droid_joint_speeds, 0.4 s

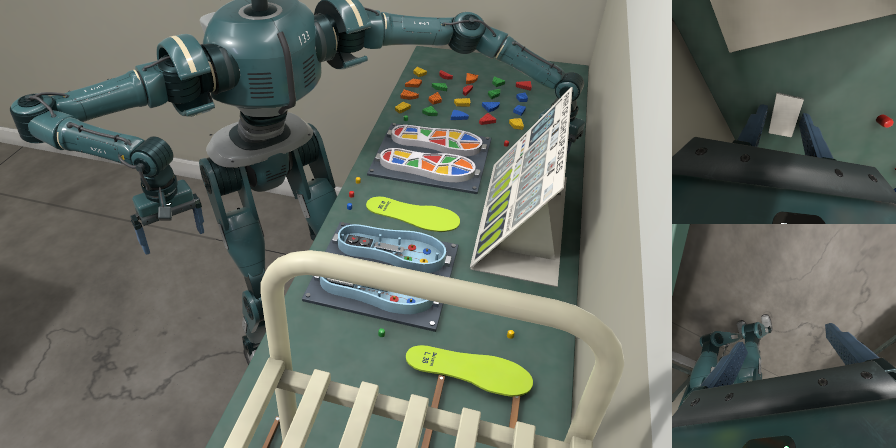R joints 82 93 -84 128 90 -89 36, 307 -383 972, -1 0 -100, -2 -100 0, 110. L joints 81 67 -110 40 110 -69 -104, 424 663 853, 0 0 -100, -96 -27 0, 46. Torso joints 414. Base. Camera 1347 -596 1850, -65 39 -65, 53 85 -2

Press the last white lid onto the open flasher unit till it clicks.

[0.00, 0.00, 0.00, 0.00, 0.00, 0.00, 0.00, 0.00, 0.00, 0.00, 0.00, 0.00, 0.00, 0.00, 0.00, 1.00, 0.000, 0.000, 0.000, 0.000]
